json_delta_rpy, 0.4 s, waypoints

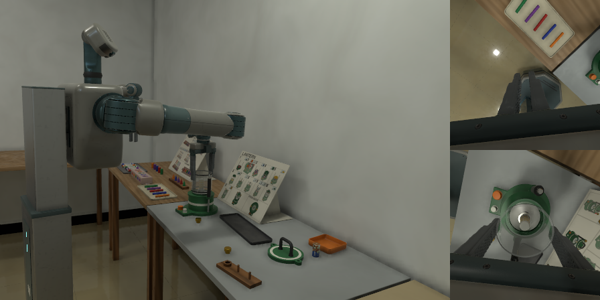R 588 64 936, 0 0 -100, 99 10 0, 100. L 392 436 1076, 0 0 -100, 67 -74 0, 16. Base. Camera -354 -1345 1348, 60 78 -16, 80 -60 4

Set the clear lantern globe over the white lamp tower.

{"right": {"position": {"x": -1.1, "y": 0.5, "z": -10.0}, "grip": 0.71}, "left": {"position": {"x": -0.1, "y": 0.0, "z": 0.0}}, "base": {"forward": 0.0, "left": 0.1, "turn_left": 0.0}}
